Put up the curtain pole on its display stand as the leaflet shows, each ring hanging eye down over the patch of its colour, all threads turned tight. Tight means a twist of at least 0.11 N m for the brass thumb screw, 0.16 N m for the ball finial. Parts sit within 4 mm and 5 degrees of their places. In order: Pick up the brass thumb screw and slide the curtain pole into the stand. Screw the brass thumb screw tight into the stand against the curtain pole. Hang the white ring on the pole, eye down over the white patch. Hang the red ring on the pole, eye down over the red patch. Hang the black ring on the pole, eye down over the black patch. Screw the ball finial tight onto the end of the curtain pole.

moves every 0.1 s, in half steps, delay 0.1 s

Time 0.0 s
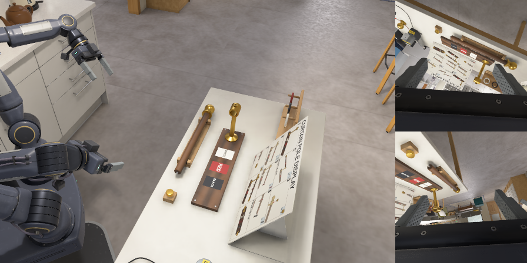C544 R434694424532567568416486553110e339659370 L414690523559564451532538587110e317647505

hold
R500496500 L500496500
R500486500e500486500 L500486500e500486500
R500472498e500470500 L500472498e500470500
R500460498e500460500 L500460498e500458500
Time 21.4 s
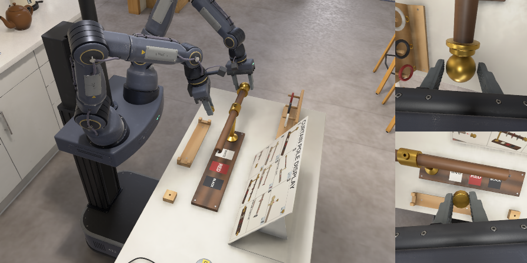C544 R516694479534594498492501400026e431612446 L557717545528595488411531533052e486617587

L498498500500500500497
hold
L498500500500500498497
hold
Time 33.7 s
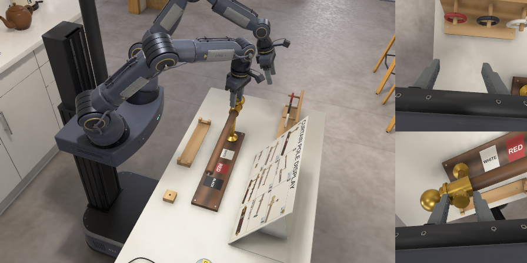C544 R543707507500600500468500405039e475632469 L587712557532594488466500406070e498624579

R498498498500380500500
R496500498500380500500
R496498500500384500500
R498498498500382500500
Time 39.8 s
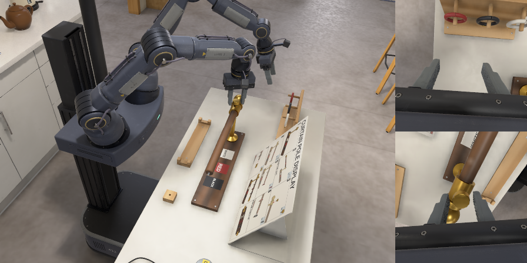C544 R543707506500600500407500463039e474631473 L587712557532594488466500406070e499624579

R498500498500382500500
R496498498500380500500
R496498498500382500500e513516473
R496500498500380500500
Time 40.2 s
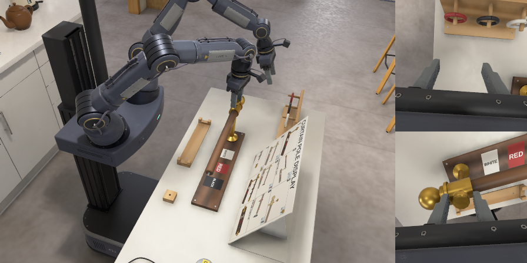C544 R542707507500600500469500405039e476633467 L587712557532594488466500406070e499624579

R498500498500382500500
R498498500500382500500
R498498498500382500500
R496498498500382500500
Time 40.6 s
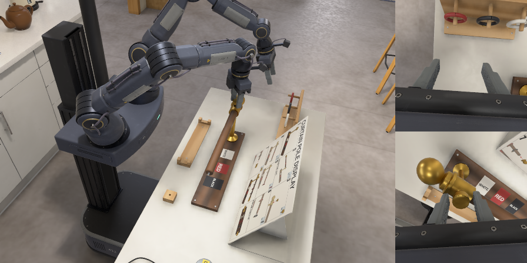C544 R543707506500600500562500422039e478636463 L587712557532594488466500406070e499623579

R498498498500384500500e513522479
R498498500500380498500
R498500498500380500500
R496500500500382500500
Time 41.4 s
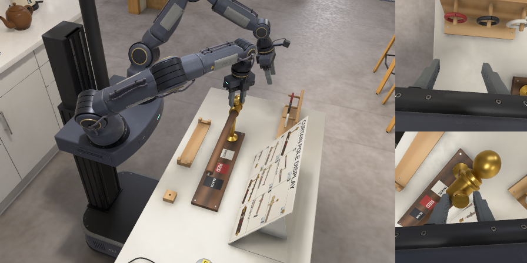C544 R543707506500600500572500570039e482643457 L587712557532594488466500406070e499623579

R496498500500464498500
R498498498500488500500
hold
R496500500500500500500
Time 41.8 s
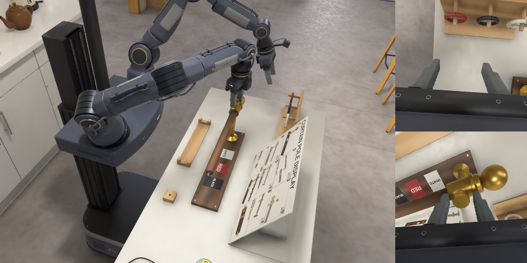C544 R543707506500600500560500580039e483645456 L587712557532594488466500406070e498624579

R496500500
R498498498500500500461
hold
R496498500
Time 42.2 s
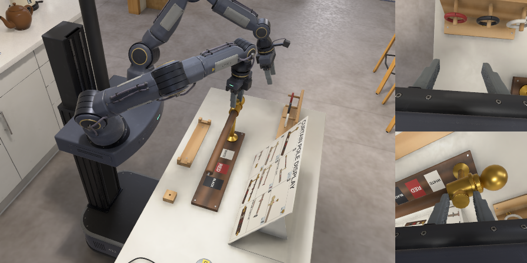C544 R543707506500600500559500580039e483645456 L587712557532594488466500406070e498624579

hold
hold
hold
R496498500500504498500
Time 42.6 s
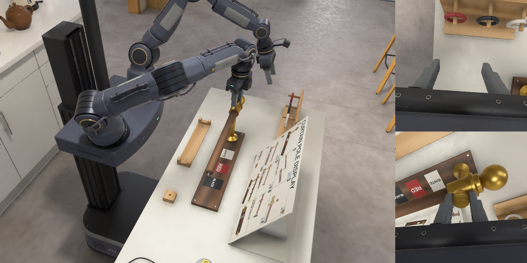C544 R543707506500600500559500580026e483645456 L587712557532594488466500406070e498624579

R496498500500524498500
R496498500502550500500
R496498500502582500500
R496498500500606500500
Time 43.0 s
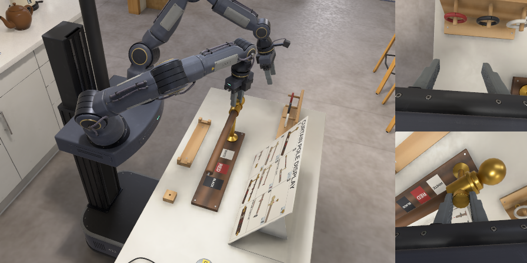C544 R543707506500600500583500555026e481643457 L587712557532594488466500406070e498624579

R496498500500618500500
R498498500500620498500e493488512
R498498500500620498500
R498498500502620498500
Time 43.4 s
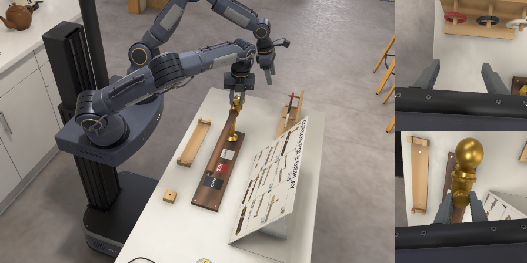C544 R542707506500600499596500472026e480639460 L587712557532594488466500406070e498624579

R498498500502618498500
R498498500500620500500
R498498500500618500500
R500498500500620498500
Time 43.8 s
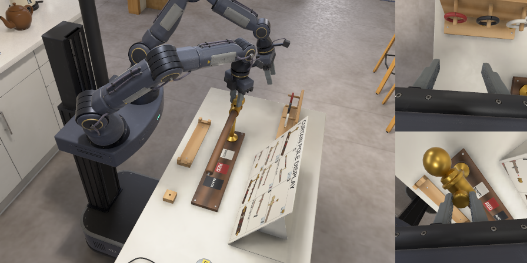C544 R542707506500600500530500405026e477635464 L587712557532594488466500406070e499624579

R500498500500618498500
R500498500500618498500e495492518
R500498500500620500500
R500498498500618500500
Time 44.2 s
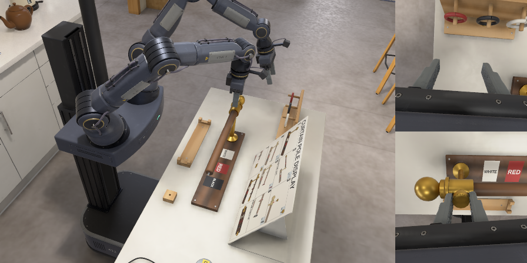C544 R542707507500600500456500410026e475633469 L587712557532594488466500406070e499624579

R500500498500618498500
R500500498500620498500
R500500498500616500500
R498500498500620500500
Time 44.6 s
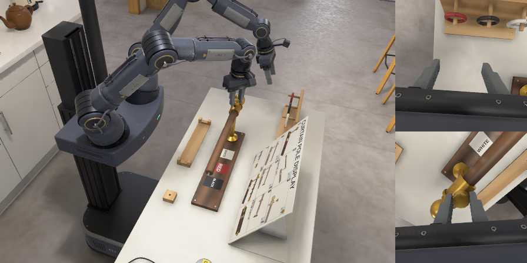C544 R542707507500600500403500476026e473630474 L587712557532594488466500406070e499624579

R498500498498618498500
R498500498498614500500
R498500498500594500500e497498516
R498498498500568498513
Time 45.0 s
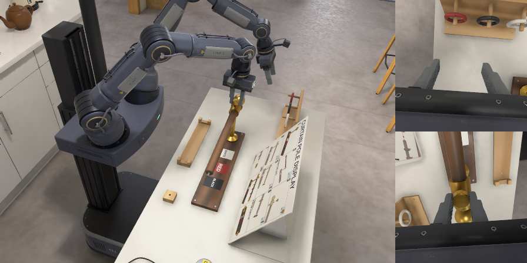C544 R543707507500600500415500553026e471629479 L587712557532594488466500406070e499624579

R498498498500538500500
hold
R496500498
R496500498500496498500
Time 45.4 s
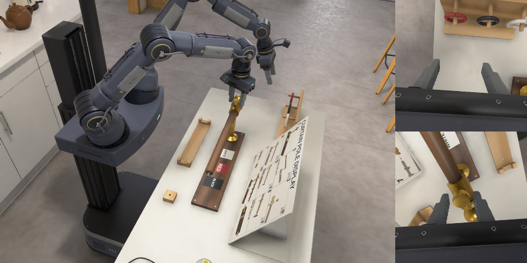C544 R543707507500600500425500566039e471629480 L587712557532594488466500406070e499624579

R496498498500478498500
R496498500500452500500
R496498500500424500500
R498498498500402500500
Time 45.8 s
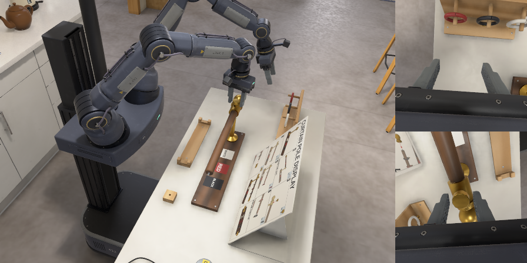C544 R543707507500600500408500538039e472629478 L587712557532594488466500406070e499624579

R498498498500392500500
R496498498500388500500
R496498498500388500500
R496498498500388500500e513514473
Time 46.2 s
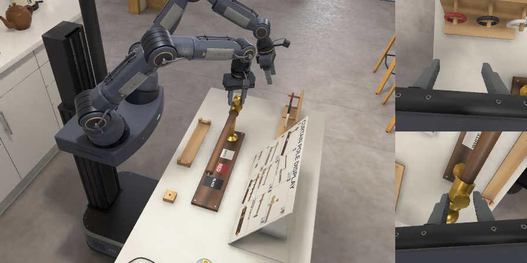C544 R543707506500600500413500451039e473630473 L587712557532594488466500406070e499624579

R498500500500390500500
R498500498500388500500
R496498498500392500500
R496498498500392500500
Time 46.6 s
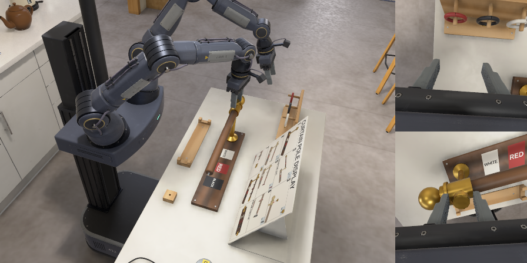C544 R543707506500600500475500403039e475633468 L587712557532594488466500406070e499624579

R496498498500390500500
R498500498500388500500
R498498500500390500500e513520477
R498498500500388500500
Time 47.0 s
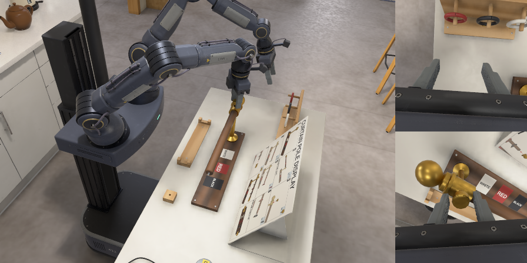C544 R543707506500600500545500411039e478636464 L587712557532594488466500406070e498624579

R498498498500390500500
R498500498500390498500
R496498498500388498500
R496498500500392500500
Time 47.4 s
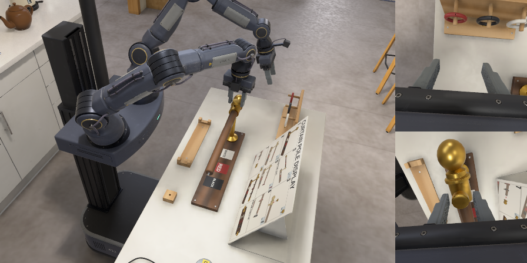C544 R543707506501600500596500471039e479639460 L587712557532594488466500406070e499624579

R498500500500390500500
R498500498500390500500e513524485
R498498498500388500500
R498498498500392500500
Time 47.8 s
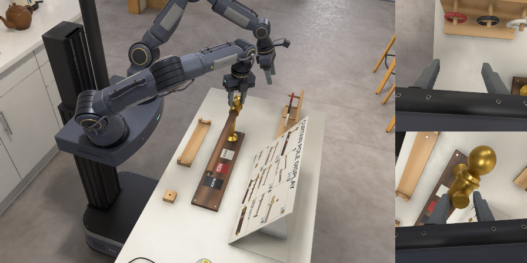C544 R543707506500600500587500550039e482643457 L587712557532594488466500406070e498624579

R498498500500412498500
R496500500500436498500
R496498500500466500500
hold
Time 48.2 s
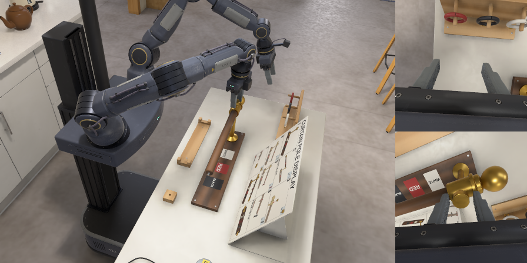C544 R543707506500600500553500585039e482645456 L587712557532594488466500406070e498624579

R498498500
hold
R498498498500500498492
hold
R496498498500500500500
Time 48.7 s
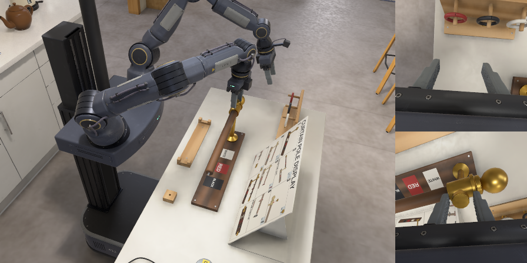C544 R543707506500600500552500585039e482645456 L587712557532594488466500406070e498624579

hold
hold
R498498500500500500492
hold
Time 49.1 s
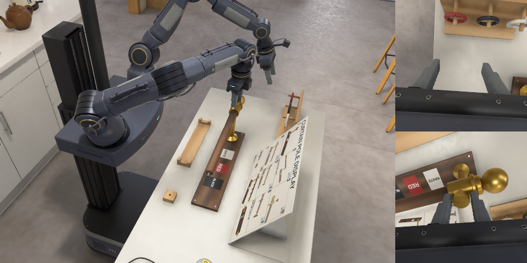C544 R543707506500600500552500585027e482645456 L587712557532594488466500406070e498624579

R498498500500500500492
hold
hold
R498498500500504498500
R498498500500522498500
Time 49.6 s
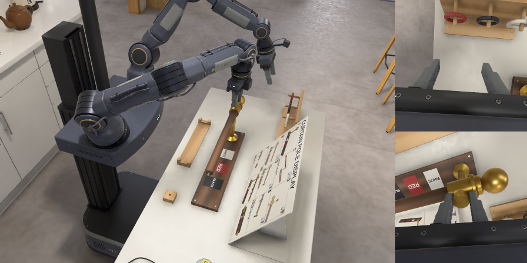C544 R543707506500600500553500585026e482645456 L587712557532594488466500406070e498624579

R498498500500546500500
R498498500500578500500e498494504
R498500500500598500500
R498500500500610500500
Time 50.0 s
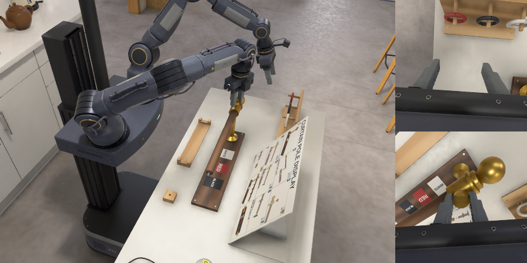C544 R543707506500600500592500539026e482643457 L587712557532594488466500406070e499623579

R498500500500610500500
R498500500500610500500
R498500500500614500500
R498500500500612498500
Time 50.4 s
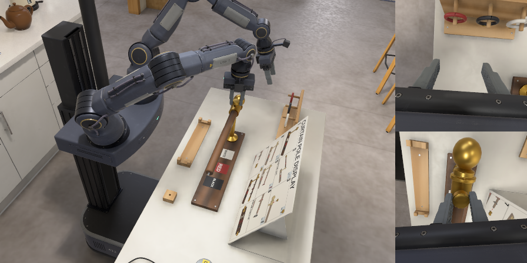C544 R542707506500600500591500459026e479639461 L587712557532594488466500406070e499623579

R498500500500612498500e493490514
R498500500500610500500
R498500500500610500500
R498500500500612498500
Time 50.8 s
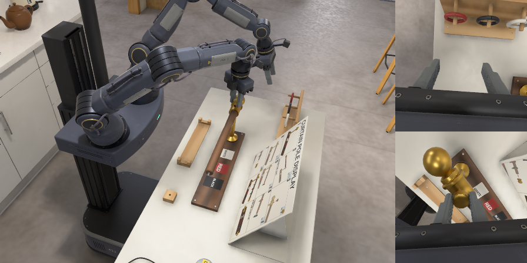C544 R542707506500600500543500410026e478636464 L587712557532594488466500406070e499624579

R500500500500612498500
R500500500500612500500
R500500500500612500500
R500500498500608498500e493492516
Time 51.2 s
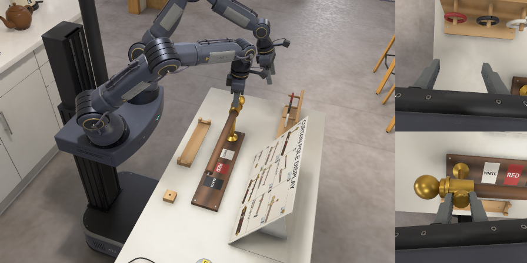C544 R542707507500600500454500411026e476633469 L587712557532594488466500406070e499624579

R500500498500610498500
R500500498500610498500
R498500498500612498500
R498500500500612500500
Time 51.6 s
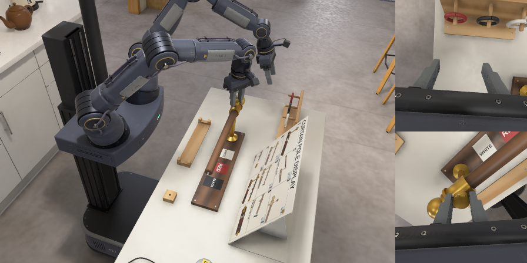C544 R543707506500600500408500461027e473631473 L587712557532594488466500406070e499624579

R498500502500614500500
R498500500500614500500
R498500498500608498500
R498500498500592498500e497498514
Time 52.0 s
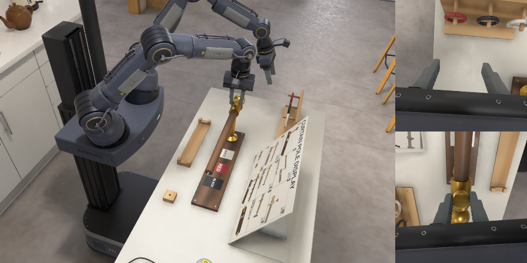C544 R543707507500600500408500540027e472629479 L587712557532594488466500406070e499624579

R498500498500568498500
R498500498500538500500
hold
hold
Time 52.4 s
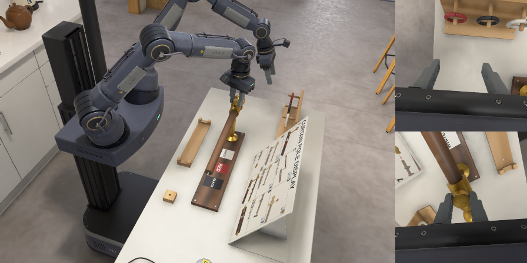C544 R543707507500600500425500566026e471629480 L587712557532594488466500406070e499624579

R498500498500502500519
hold
hold
hold
hold
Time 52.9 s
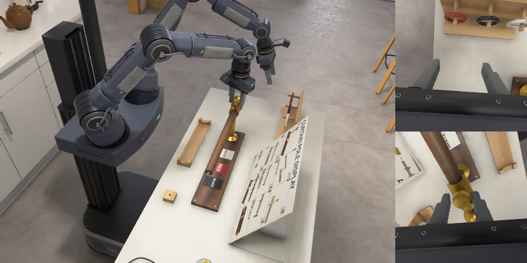C544 R543708506500600500425500566045e471629480 L587712557532594488466500406070e499624579

hold
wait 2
R496496500 L498498496
R496490500 L501502484
R496480498502498500500 L504506468
